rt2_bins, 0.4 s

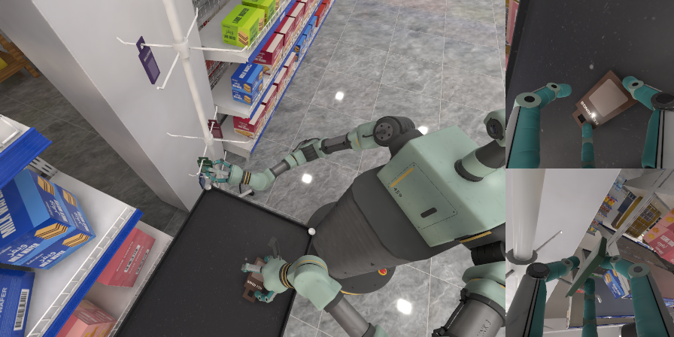R 663 -466 806, 84 -49 23, 50 87 1, 36, tips 0 -26 147, 22 13 146, -23 13 146. L 623 10 884, 48 -29 -83, -83 -45 -32, 90, tips 0 62 146, 34 -19 145, -48 -33 146. Camera 652 76 1678, -17 -47 -87, -94 35 -1

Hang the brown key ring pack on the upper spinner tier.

0 117 135 125 128 128 128 173 128 123 128 133 131 128 123 131 128 128 128 142 128 128 128 121 128 128 128 128 128 128 127 129 128
